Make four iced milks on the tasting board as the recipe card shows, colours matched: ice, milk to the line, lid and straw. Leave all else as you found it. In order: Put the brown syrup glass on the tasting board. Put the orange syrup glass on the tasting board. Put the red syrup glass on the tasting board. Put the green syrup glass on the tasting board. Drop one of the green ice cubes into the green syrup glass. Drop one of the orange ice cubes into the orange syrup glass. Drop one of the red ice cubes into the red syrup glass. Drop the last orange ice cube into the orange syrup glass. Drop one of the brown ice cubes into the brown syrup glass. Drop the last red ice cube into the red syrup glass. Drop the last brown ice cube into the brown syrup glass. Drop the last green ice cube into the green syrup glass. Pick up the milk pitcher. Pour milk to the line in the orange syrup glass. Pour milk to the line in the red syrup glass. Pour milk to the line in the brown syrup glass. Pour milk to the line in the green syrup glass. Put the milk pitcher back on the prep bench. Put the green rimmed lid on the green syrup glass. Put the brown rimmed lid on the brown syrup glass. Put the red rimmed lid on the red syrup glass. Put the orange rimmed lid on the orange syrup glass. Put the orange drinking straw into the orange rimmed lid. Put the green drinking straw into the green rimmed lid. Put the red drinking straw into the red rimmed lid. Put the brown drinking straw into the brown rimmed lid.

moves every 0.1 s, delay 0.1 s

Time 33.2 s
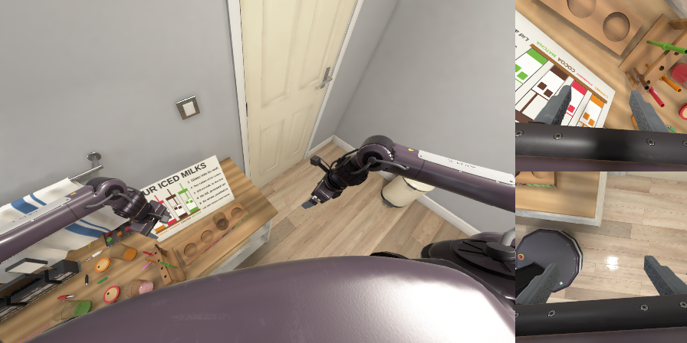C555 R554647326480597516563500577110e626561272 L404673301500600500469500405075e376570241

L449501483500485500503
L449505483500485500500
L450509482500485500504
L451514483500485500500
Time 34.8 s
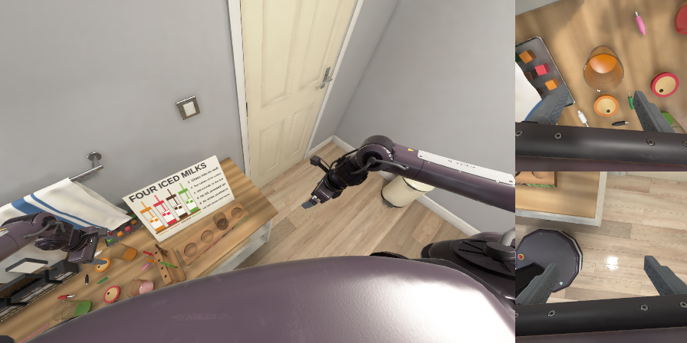C555 R554647326480597516563500577110e626561273 L350688283501600500523500403084e375569233

hold
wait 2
L503498500
hold
L502499499
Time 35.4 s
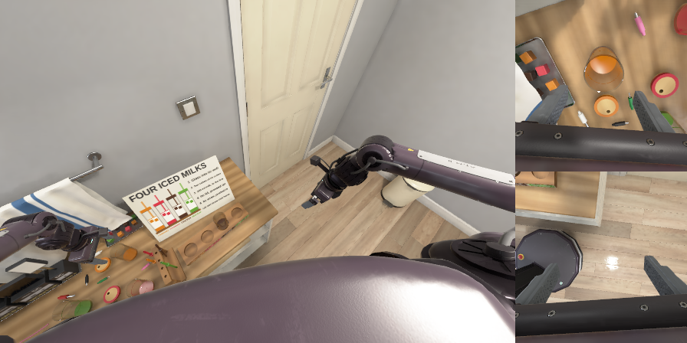C555 R554647326480597516563500577110e626561273 L350688284501600500523500403084e375569233

hold
hold
L506507500
L511516500500499501500
L511523500
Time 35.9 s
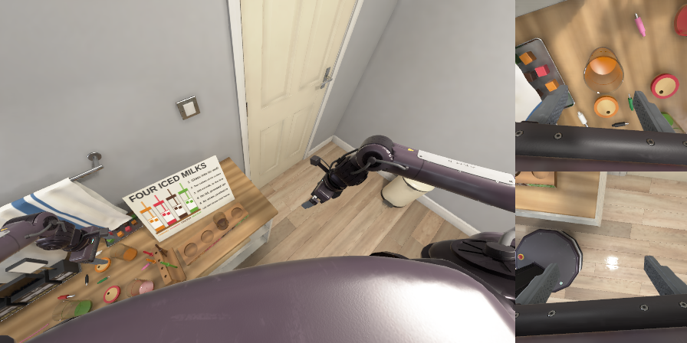C555 R554647326480597516563500577110e626561273 L351689284501600500523500403084e375570233

L508525500
L505522500
L502516500
L501509499
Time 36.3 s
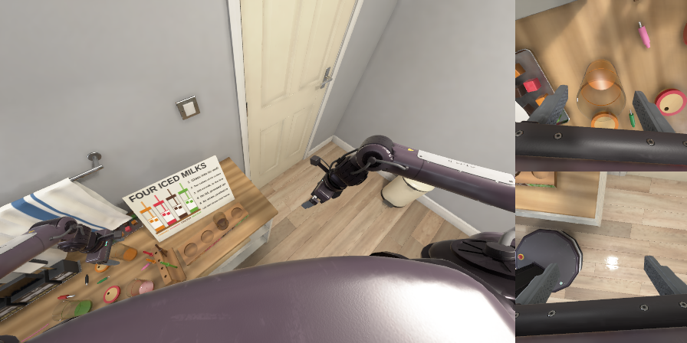C555 R554647326480597516563500577110e626561273 L354700284500600500524500403084e378577237

hold
L500499499
L500498499500500500492
hold
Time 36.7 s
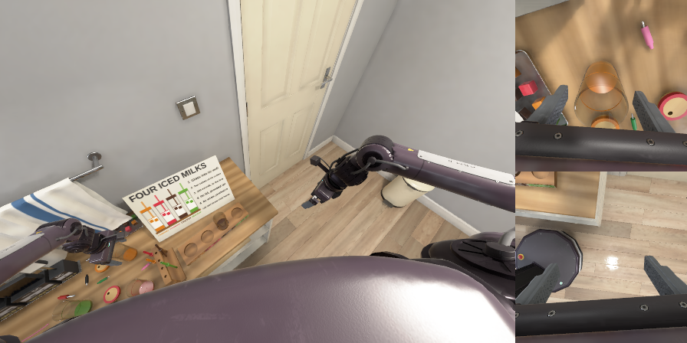C555 R554647326480597516563500577110e626561273 L355703284500600500524500403084e379578238

hold
hold
L501499499501500500492
hold
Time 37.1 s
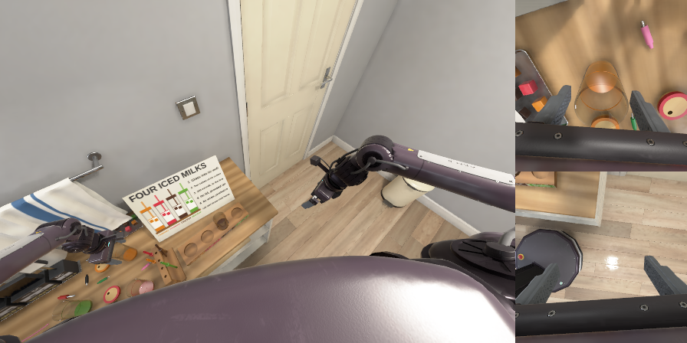C555 R554647326480597516563500577110e626561273 L354702284500600500524500403076e379578238

L501499499500500500492
hold
L500499499500500500492
L500499499
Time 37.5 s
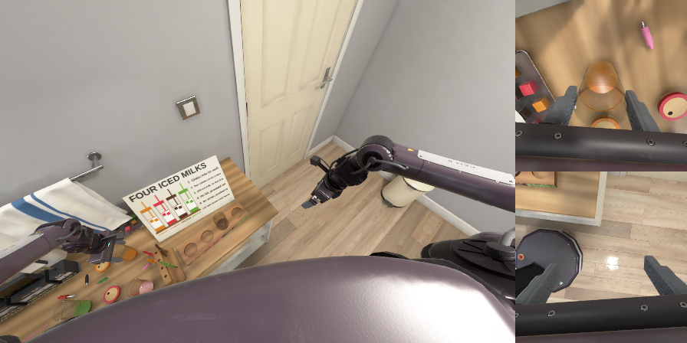C555 R554647326480597516563500577110e626561273 L355702284500600500524500403061e379578238

L500499499500500501492
hold
hold
hold
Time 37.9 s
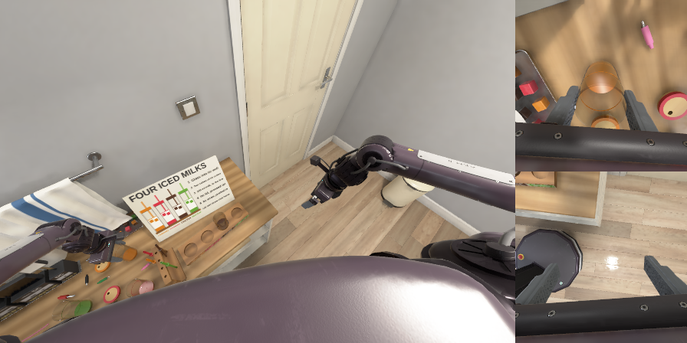C555 R554647326480597516563500577110e626561273 L354702284500600500524500403058e379578238

hold
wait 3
L500487499
L500474499
L501462500
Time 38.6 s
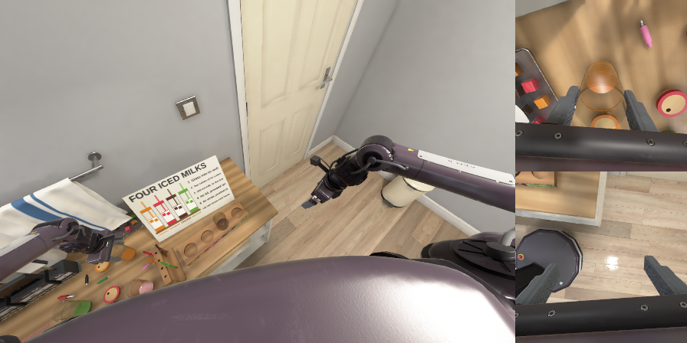C555 R554647326480597516563500577110e626561272 L354699284499600500524500403058e378577237

L502454499
L501448499
L502446498
L505446500500499499500
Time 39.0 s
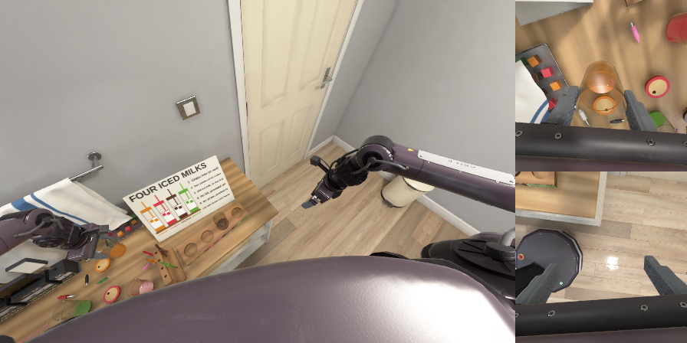C555 R554647326480597516563500577110e626561273 L354679284499600500524501403058e374565228

L511449500500497499500
L526459501500494500500
L541471502500492500500
L550484503500490500500
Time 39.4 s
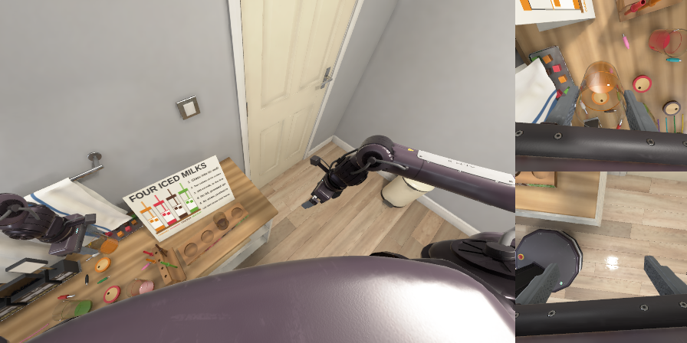C555 R554647326480597516563500577110e627561273 L362659285499600501530501405058e372555220

L553494503500489499500
L555499503500489499500
L554499503500489500500
L554499503499488500500
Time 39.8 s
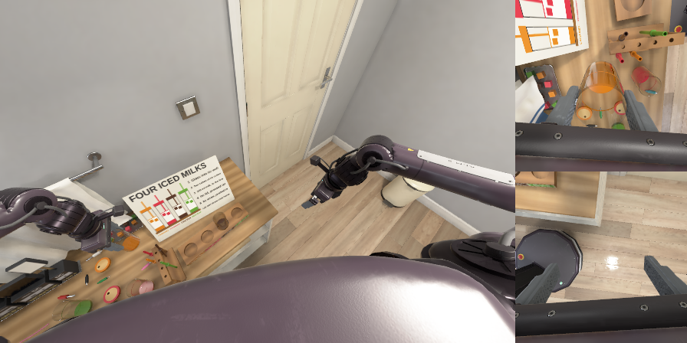C555 R554647326480597516563500577110e626561273 L385656286499600501546501411058e372555220

L555499503500488499500e502513522
L555500502500489499500e503514525
L553503502500489500500e505519528
L548514502500489500500e508523530
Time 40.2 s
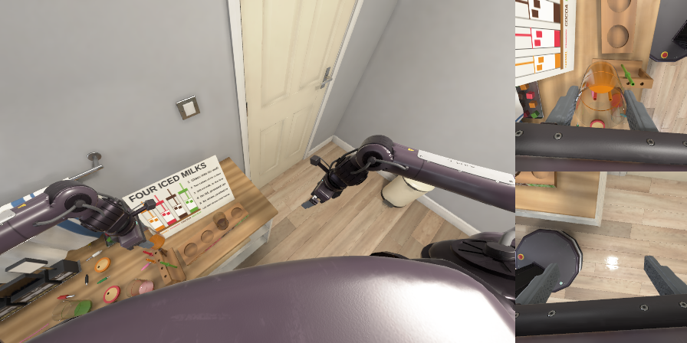C555 R554647326480597516563500577110e626561273 L409656288499600500561500420058e372560228

L541526502500491499500
L526539501500495499500
L512548499500497500500
L503550499
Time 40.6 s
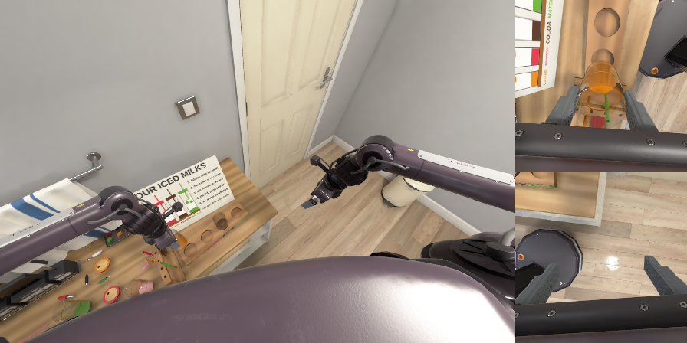C555 R554647326480597516563500577110e626561272 L423670289500600499569500428058e376571239

L499548499
L498537498
L499524499
L500512499
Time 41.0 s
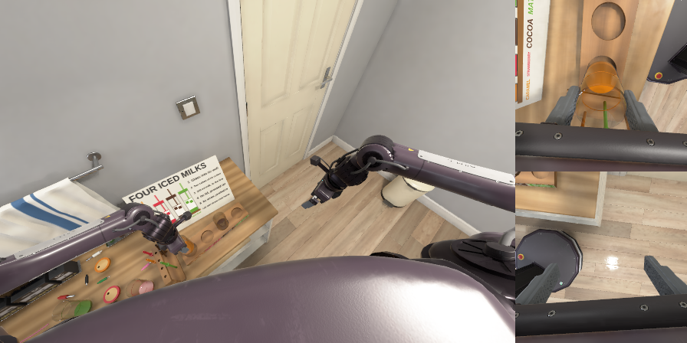C555 R554647326480597516563500577110e626561272 L424689289500600500570500428058e381580242

hold
hold
hold
L500505498
L500512498
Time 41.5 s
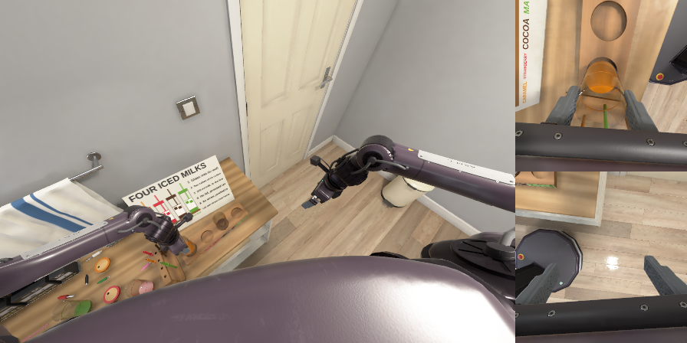C555 R554647326480597516563500577110e626561273 L424691289500600500570500428058e381582242

L500513498e504504506
L500510499
L500509500
L501509498500500500515
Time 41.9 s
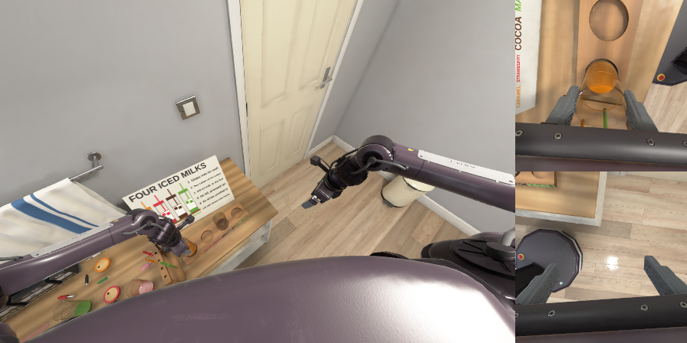C555 R554647326480597516563500577110e626561273 L424697289500600500570500428058e383583244

L500505498
L499501499
hold
hold
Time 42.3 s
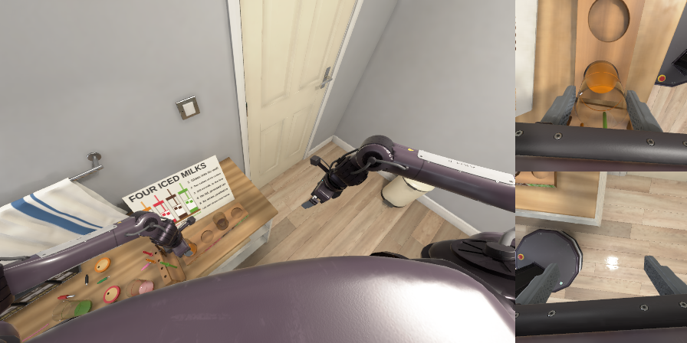C555 R554647326480597516563500577110e626561273 L424699289500600500570500428072e383585244

hold
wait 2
L500488499
L500475499
L500466499
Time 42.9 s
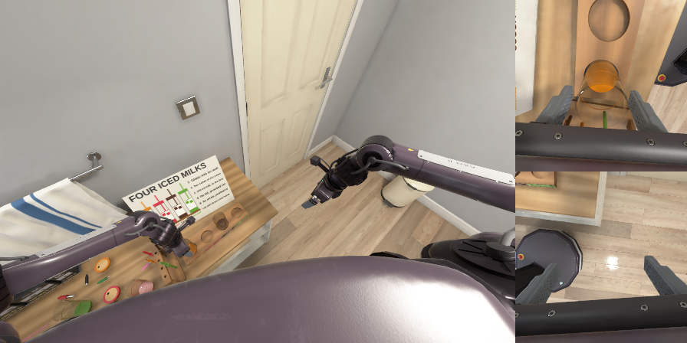C555 R554647326480597516563500577110e626561272 L424697289500600500570500428073e383584243

L500461498
L496457496500502500500
L491458491500504500505
L480472481500507500500
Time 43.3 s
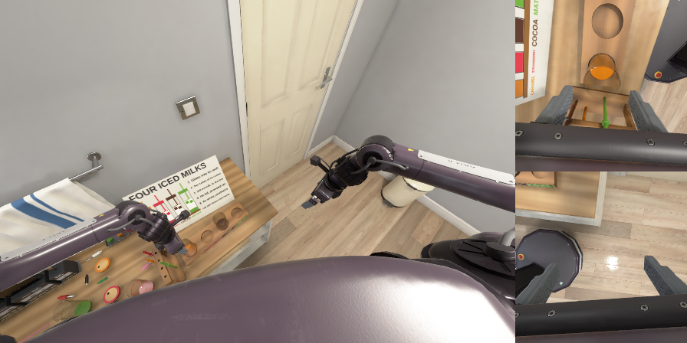C555 R554647326480597516563500577110e626561272 L423681288499600500569501428073e378576240

L468487470499511500500
L462496465499513500500
L462499464500514499500
L462501465500514499500
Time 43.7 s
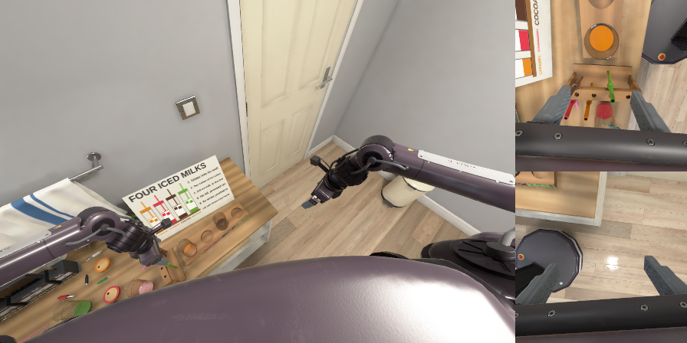C555 R554647326480597516563500577110e626561273 L411673277499600500557500418078e373564227

L462502466500514500504
L464508467500513500500
L466516468500512500500
L469524472501511500500
